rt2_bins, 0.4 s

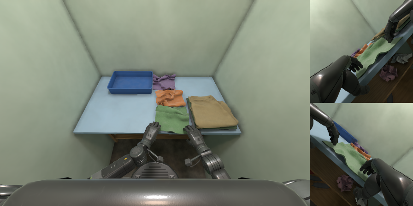R 314 -206 8, 48 11 -87, 85 18 49, 58, tips 15 10 124, 21 83 125, 4 83 125, -13 83 121, -28 86 110. L 339 -14 6, 49 -22 -85, -77 35 -53, 58, tips 15 -10 125, 21 -83 125, 4 -83 125, -13 -84 121, -28 -86 109. Base. Head 0 52. Camera 64 -1 665, 62 0 -79, 0 -100 0

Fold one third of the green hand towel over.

0 128 128 121 128 128 128 101 128 128 128 128 128 128 128 128 128 128 128 128 128 128 128 127 128 121 128 128 128 101 128 128 128 128 128 128 128 128 128 128 128 128 128 128 128 128 128 128 128 128
